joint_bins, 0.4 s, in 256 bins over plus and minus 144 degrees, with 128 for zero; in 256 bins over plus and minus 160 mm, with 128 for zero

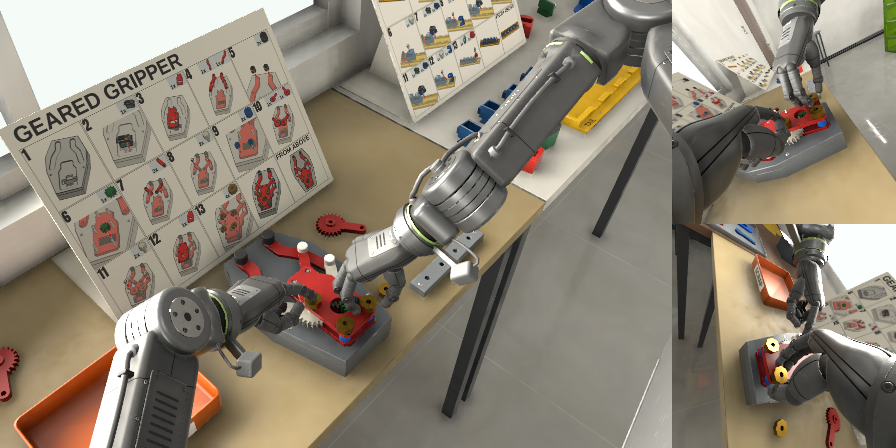R joints 114 45 -127 131 54 -42 64, 430 -88 78, -2 -1 -100, 78 62 -2, 26, tips 12 20 104, 20 58 105, 6 59 105, -9 34 55, -18 33 50. L joints 69 34 -77 89 112 -54 -35, 495 2 66, -21 -26 -94, -20 95 -22, 0, tips 27 -65 79, 24 -92 102, 4 -33 53, -8 -32 49, -19 -32 46. Torso joints 605. Base. Camera 200 315 701, 40 -57 -72, -81 -59 1

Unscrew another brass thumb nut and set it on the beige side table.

129 111 129 124 140 102 173 82 128 128 128 128 128 128 128 128 128 128 128 128 128 128 128 128 128 128 128 128 128 128 0 128 128 128 128 129 128 128 128 128 128 128 128 128 128 128 128 128 128 128
